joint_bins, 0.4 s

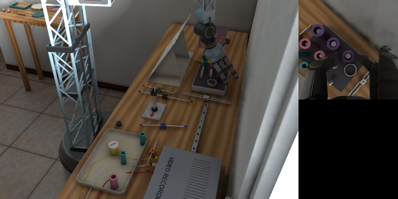R joints 8 66 -2 108 -40 -22 96, 734 -51 111, 41 15 -90, 44 -90 5, 32, tips 0 -29 175, 30 102 174, 0 26 178, -30 94 177. Torso joints 805. Camera 499 -1423 937, -9 79 -61, 99 11 0

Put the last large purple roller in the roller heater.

130 119 129 135 129 130 129 60 128 125 129 128 127 129 128 132 129 128 129 128 128
